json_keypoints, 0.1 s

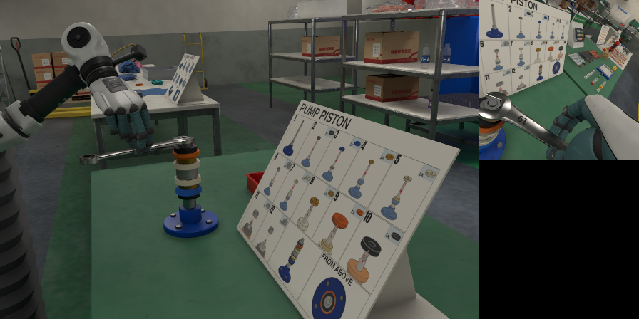R 383 -324 1000, 9 -4 -100, 29 -96 6, 14, tips 16 32 124, 24 61 125, 7 61 125, -10 43 56, -22 41 51. Base. Camera 241 -1144 1209, 38 88 -29, 91 -40 -4
{"arm": {"points": [372.4, -319.1, 1119.3, 377.9, -307.6, 998.8, 387.6, -339.9, 1000.9], "thumb": [15.5, 32.2, 123.7], "index": [23.7, 61.3, 125.1], "middle": [6.9, 60.6, 125.1], "ring": [-10.0, 42.7, 55.7], "little": [-21.7, 41.4, 50.8]}, "base": [0.0, 0.0, 0.000]}

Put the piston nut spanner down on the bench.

{"arm": {"points": [374.1, -319.0, 1119.9, 380.7, -313.1, 999.8, 386.8, -332.1, 1000.9], "thumb": [17.9, 59.5, 112.6], "index": [22.1, 48.2, 120.0], "middle": [5.1, 42.6, 116.0], "ring": [-10.4, 42.3, 56.0], "little": [-20.9, 40.5, 51.7]}}
